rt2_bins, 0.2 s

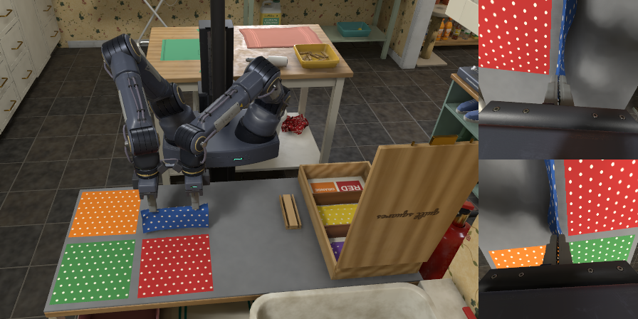R 542 -233 102, 9 0 -100, 100 0 9, 2. L 541 -109 101, 9 0 -100, -100 -1 -9, 2. Base. Camera 1397 -86 946, -78 9 -62, 11 99 2

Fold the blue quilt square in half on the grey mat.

0 128 128 128 128 128 128 255 128 128 128 128 128 128 254 128 128 128
